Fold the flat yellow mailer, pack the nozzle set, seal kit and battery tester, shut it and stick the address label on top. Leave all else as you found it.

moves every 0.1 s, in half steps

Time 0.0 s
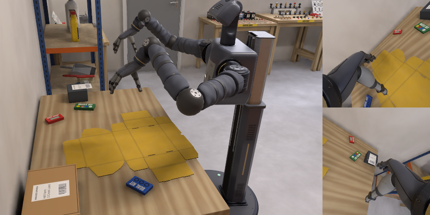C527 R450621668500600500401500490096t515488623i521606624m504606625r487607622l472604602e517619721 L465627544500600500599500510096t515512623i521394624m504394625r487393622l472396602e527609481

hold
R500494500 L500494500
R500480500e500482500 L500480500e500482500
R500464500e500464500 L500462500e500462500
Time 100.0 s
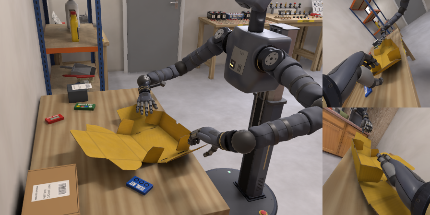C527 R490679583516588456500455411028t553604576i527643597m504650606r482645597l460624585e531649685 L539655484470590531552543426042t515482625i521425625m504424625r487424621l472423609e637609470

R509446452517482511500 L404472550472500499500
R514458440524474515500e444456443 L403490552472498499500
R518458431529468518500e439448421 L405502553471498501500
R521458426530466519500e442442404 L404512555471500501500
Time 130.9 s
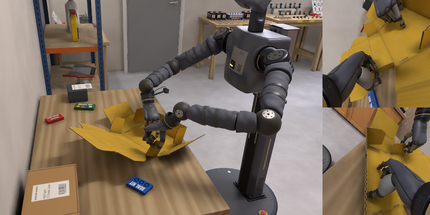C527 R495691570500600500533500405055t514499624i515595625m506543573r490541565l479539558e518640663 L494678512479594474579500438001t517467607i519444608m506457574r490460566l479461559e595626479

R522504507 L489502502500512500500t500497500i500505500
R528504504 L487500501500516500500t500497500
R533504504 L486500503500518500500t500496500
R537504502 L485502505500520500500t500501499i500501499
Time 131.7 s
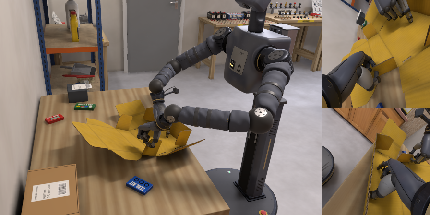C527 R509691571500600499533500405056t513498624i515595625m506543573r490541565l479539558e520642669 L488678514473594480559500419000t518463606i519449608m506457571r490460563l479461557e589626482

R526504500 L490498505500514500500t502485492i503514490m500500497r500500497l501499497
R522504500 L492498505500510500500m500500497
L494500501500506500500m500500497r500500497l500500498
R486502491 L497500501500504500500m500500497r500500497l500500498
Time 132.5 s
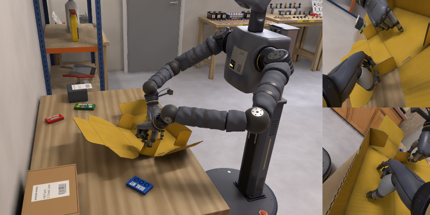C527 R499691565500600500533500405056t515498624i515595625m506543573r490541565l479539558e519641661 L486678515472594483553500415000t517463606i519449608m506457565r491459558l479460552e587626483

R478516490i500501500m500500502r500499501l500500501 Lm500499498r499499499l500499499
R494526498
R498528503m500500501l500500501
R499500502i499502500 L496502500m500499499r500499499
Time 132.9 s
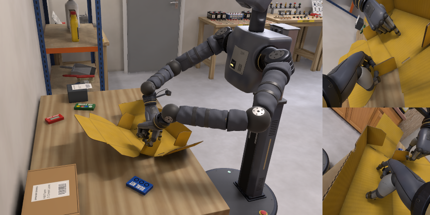C527 R498692564500600499533499405058t516496624i515595625m506543574r490540566l479539559e518641657 L487678515471594482553500415000t517463606i519449608m506456563r490459557l478459551e587626483

R499500502501500498500t498502501
hold
hold
Rt499501500i500499500
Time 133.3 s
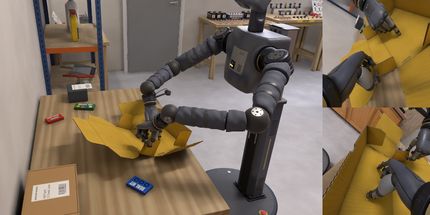C527 R498691564501600500533499405058t514497625i515597625m506543574r490540566l479539559e518640658 L486678515472594482553500415000t517463606i519449608m506455562r490458556l478459551e587626483

hold
hold
R495516504 L500502500
R491530506502500501500t500501500
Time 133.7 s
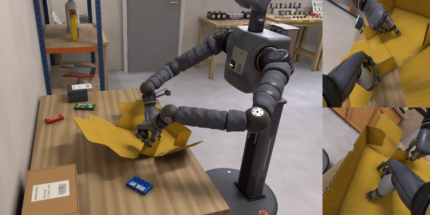C527 R498691563500600499533499405058t515497624i515596625m506543574r490540566l479539559e518641658 L486678515472594483553500415000t517463606i519449608m506455562r490458556l478459551e587626483

R492532509t500502500
hold
Rt499502500
hold
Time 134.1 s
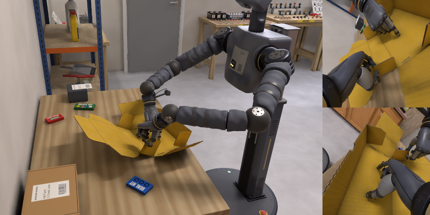C527 R497692564500600500533500406058t517498624i516597625m506543574r490540566l479539559e518640657 L487678515471594482553500415000t517463606i519449608m506455562r490458556l478459551e587626483

Rt497502500
hold
R496520507i499498500
R497510508
R510502514t497501500i499496501
R524496522t497500500
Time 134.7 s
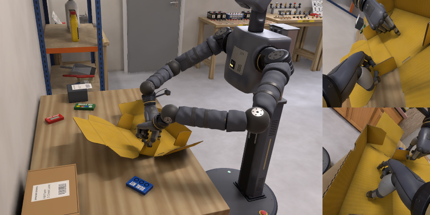C527 R497692564500600501533501405056t515499624i515598625m506543574r490540566l479539559e518640659 L486678515472594483553500415000t517463606i519449608m506455562r490458556l478459551e587626483

R536496530
R537498535t501498500
R531500534i501501500
R523500527t502499500
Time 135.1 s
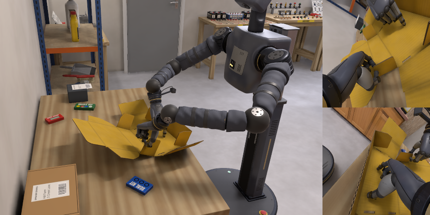C527 R505691572500600500533500405056t514498624i514594626m506543574r490540566l479539559e520642668 L486678515472594483553500415000t518463606i519449608m506455562r490458556l478459551e587626483

R519500515 L496500500
R516500505 L493500500
R513500499500500500500 L488500500
R509500496 L484500499
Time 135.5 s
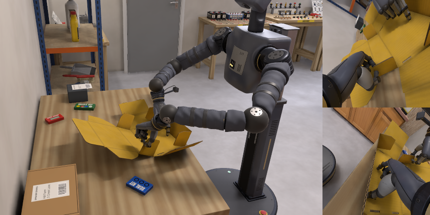C527 R508691573500600500532500405056t515498624i515595626m506543574r490540566l479539559e521643670 L485678515472594483552500415000t517463606i519449608m506455562r490458556l478459551e585626484

R509500494 L482500498
R510500492 L483500501
R509500494 L486500500
R502500494 L491498499
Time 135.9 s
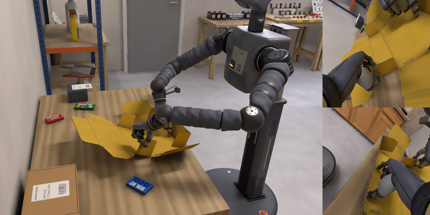C527 R510691572500600500532500405056t515498624i515595626m506543574r490540566l479539559e521643670 L482679515472594483552500415000t517463606i519449608m506455562r490458556l478459551e582626486

R475498487
R448496477500502500500
R434494470
R438498470e484482454 Li504515488r500499499
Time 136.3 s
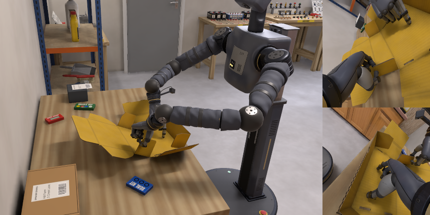C527 R503691569500600500532500405056t515498624i515595626m506543574r490540566l479539559e519641663 L481678515472594483553500415000t517463606i519449608m506455562r490458556l478459551e582626486

R460506481
R481518493
R496526500
R499530502
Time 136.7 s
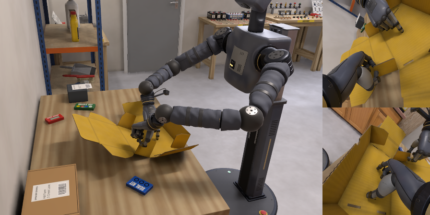C527 R496691565500600499532499405057t515498624i516595626m506543574r490540566l479539559e518640658 L481678515472594482553500415000t517463606i519449608m506455562r490457556l478459551e582626486

R501532503i499501499 L502502501
L503500502499502502500
Ri499502499 L511498505498502503500
Rt500502501 L519498507498500503500
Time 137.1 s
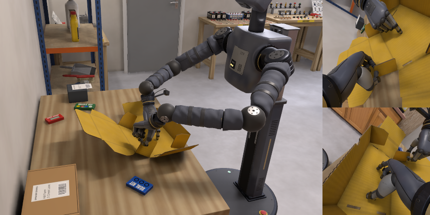C527 R496692564500600499532499405058t515496624i516594625m506543574r490540566l479539559e518640658 L483677516470593482552500415000t517463606i519449608m506455562r490457556l478459551e584626485

Rt500503501i499503500 L529498511498500503500
Rt499503501 L533500511497500505500
L536504514496500507500
Rt499503501 L536508514497500505500
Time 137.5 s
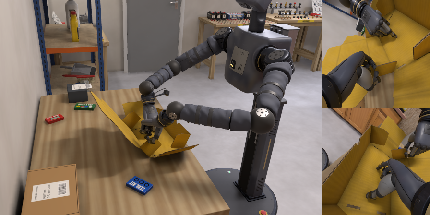C527 R496691564500600499532499405057t515497624i515595626m506543574r490540566l479539559e518640658 L490676519465591479552500415000t517463606i519449608m506455562r490457556l478459551e591626481

Ri498504499 L535512513497500505500
L530516512497500505500
Rt499503500 L527518510495500504500
Ri499504499 L523520508496500502500
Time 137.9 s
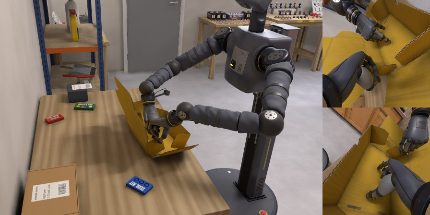C527 R496692564499600500532500405059t515496625i514597625m506543574r490540566l479539559e518640657 L497677522461589477552500415000t517463606i519449608m506455562r490457556l478459551e598627478

Rt500504500 L519520507498500503500
Rt500505500 L516520505
Ri500501500 L508518503497500501500
L504516500
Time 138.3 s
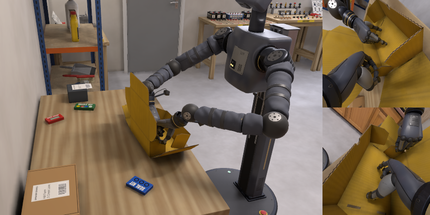C527 R496692564499600500532500405059t515497624i514598625m506543574r490540566l479539559e518640657 L501679523459588476552501415000t517463606i519449608m506455562r490457556l478459551e601628478

Rt499505501i500499500
hold
Ri500498501
Rt499506501
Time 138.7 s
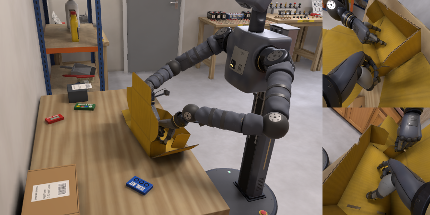C527 R496692564499600500532500405059t515496624i514598625m506543574r490540566l479539559e518640657 L501680523458587475552500414000t517463606i519449608m506455562r490457556l478459551e601628478

Rt499503502i500501501
R500524504
R500514504t499502501i501502500
R500494504i501503499
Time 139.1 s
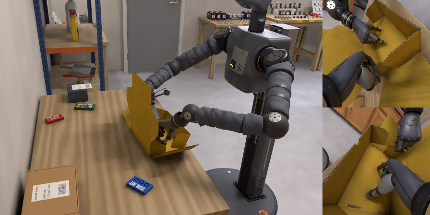C527 R496692565500600500532500405058t515498626i514598626m506543574r490540566l479539559e518640658 L501680523458587475552500414000t517463606i519449608m506455562r490457556l478459551e601628478

R500472504t500501500i501498500
R500442500t501507501i501489502m500500497r500501498l500500498
R499422497t501510501i500486502r500500497l501500497
R499412494500498500500t501497499i500501499m500500501r500500501l500500501
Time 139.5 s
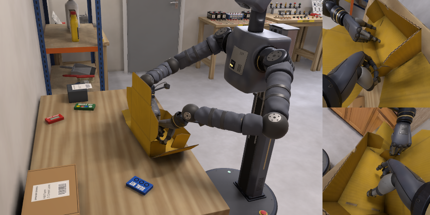C527 R496681565500600500532500405048t515504626i516590627m506543572r490540564l479539558e516636659 L501680523458587475552500414000t517463606i519449607m506455562r490457556l478459551e601628478

R499408497498498499500t500498500i500501500m500500501r500500501l500500501
R499414509495500497500t500491498i500509498m500500502r500500502l500500502e483464515
R498430522490504494500t500493499i500507499
R495460537481510488500
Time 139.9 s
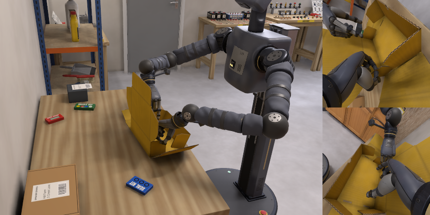C527 R496665566501600497532497405055t515499625i515594626m506543574r490540565l479539559e513630662 L501680523458587475552500414000t517463606i519449607m506455562r490457556l478459551e601628478

R494490551476516485500t500494499i500506499
R493510560472518485500
R494516562470518483500t500496499i500503499
R494518565470520483500i500503499
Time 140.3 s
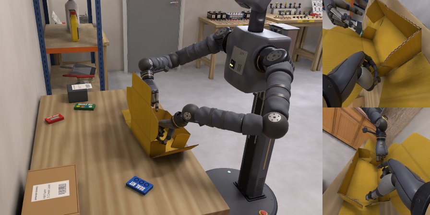C527 R495662578511596476518474405065t515492624i515602625m506543574r490540566l479539559e520636679 L501680524458587475552500414000t517463606i519449607m506455562r490457556l478459551e601628478

R494518562470520483500i500502500
R494518558473518483500t500497499i500503499 Lt503486492
R495516549478514486500
R496510528486508491500
